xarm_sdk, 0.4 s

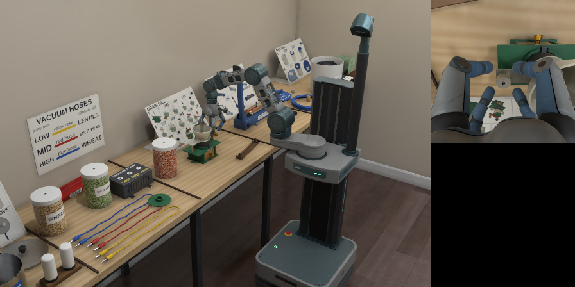R 139 -578 142, 0 0 -100, 70 -72 0, 58, tips 0 -37 158, 36 0 158, 0 40 157, -37 0 157. Base. Camera 2098 904 1280, -72 -53 -45, -59 81 -1
arm.set_servo_cartesian([139.3, -577.5, 142.1, 179.8, 0.0, 44.3])
arm.set_gripper_position(309)
arm.move_thumb(0.0, -37.1, 157.5)
arm.move_index(36.0, 0.0, 157.7)
arm.move_middle(0.0, 40.2, 157.4)
arm.move_ring(-37.0, 0.0, 157.5)
base.move(0.0, 0.0, 0.0)

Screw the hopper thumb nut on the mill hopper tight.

arm.set_servo_cartesian([125.3, -577.4, 169.0, 179.8, 0.0, 53.6])
arm.set_gripper_position(302)
arm.move_thumb(0.0, -38.0, 157.5)
arm.move_index(36.5, 0.0, 157.8)
arm.move_middle(0.0, 39.2, 157.3)
arm.move_ring(-37.6, 0.0, 157.6)
